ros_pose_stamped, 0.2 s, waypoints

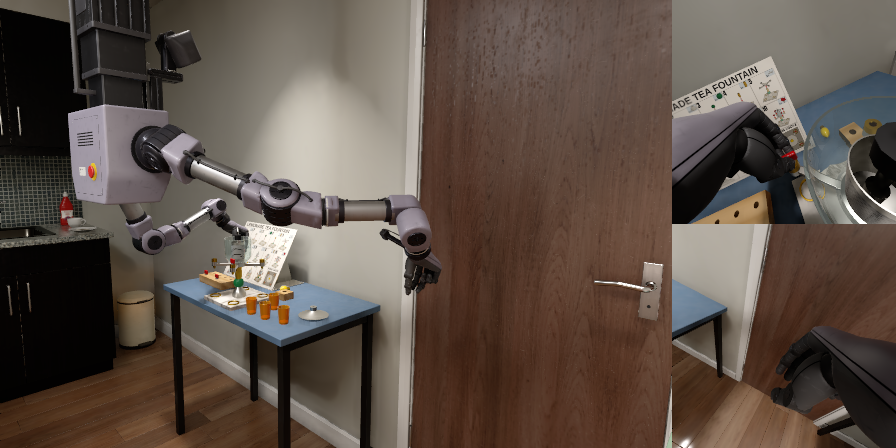R 467 -707 236, 3 26 -96, 100 2 4, 19, tips 14 30 125, 22 64 125, 5 63 125, -11 40 66, -27 38 60. L 581 228 196, 1 -27 -96, -100 4 -2, 2, tips 15 -38 124, 21 -55 126, 5 -55 125, -12 -43 55, -28 -40 51. Base. Camera -493 -1305 557, 73 67 -13, 68 -74 1
right_pose: {position: {x: 0.4674, y: -0.7067, z: 0.2365}, orientation: {x: -0.692, y: -0.709, z: -0.108, w: 0.081}}
right_gripper: {position: 0.0188}
right_thumb: {thumb_x: 0.0144, thumb_y: 0.0298, thumb_z: 0.1246}
right_index: {index_x: 0.0220, index_y: 0.0639, index_z: 0.1252}
right_middle: {middle_x: 0.0050, middle_y: 0.0632, middle_z: 0.1254}
right_ring: {ring_x: -0.0113, ring_y: 0.0402, ring_z: 0.0660}
right_little: {little_x: -0.0271, little_y: 0.0378, little_z: 0.0597}
left_pose: {position: {x: 0.5805, y: 0.2277, z: 0.1965}, orientation: {x: 0.685, y: -0.716, z: 0.099, w: 0.090}}
left_gripper: {position: 0.0018}
left_thumb: {thumb_x: 0.0149, thumb_y: -0.0383, thumb_z: 0.1243}
left_index: {index_x: 0.0211, index_y: -0.0552, index_z: 0.1257}
left_middle: {middle_x: 0.0050, middle_y: -0.0550, middle_z: 0.1253}
left_ring: {ring_x: -0.0118, ring_y: -0.0426, ring_z: 0.0555}
left_little: {little_x: -0.0277, little_y: -0.0401, little_z: 0.0506}
base: {forward: 0.0000, left: 0.0000, turn_left: 0.000}

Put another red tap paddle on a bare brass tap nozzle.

right_pose: {position: {x: 0.4673, y: -0.7067, z: 0.2365}, orientation: {x: -0.692, y: -0.709, z: -0.108, w: 0.081}}
right_gripper: {position: 0.0189}
right_thumb: {thumb_x: 0.0145, thumb_y: 0.0298, thumb_z: 0.1246}
right_index: {index_x: 0.0224, index_y: 0.0641, index_z: 0.1251}
right_ring: {ring_x: -0.0114, ring_y: 0.0401, ring_z: 0.0655}
left_pose: {position: {x: 0.5802, y: 0.2278, z: 0.1956}, orientation: {x: 0.685, y: -0.716, z: 0.099, w: 0.090}}
left_gripper: {position: 0.0000}
left_thumb: {thumb_x: 0.0159, thumb_y: -0.0423, thumb_z: 0.1228}
left_index: {index_x: 0.0211, index_y: -0.0522, index_z: 0.1247}
left_middle: {middle_x: 0.0050, middle_y: -0.0525, middle_z: 0.1243}
left_ring: {ring_x: -0.0116, ring_y: -0.0426, ring_z: 0.0554}
left_little: {little_x: -0.0274, little_y: -0.0398, little_z: 0.0508}
base: {forward: 0.0000, left: -0.0001, turn_left: 0.000}
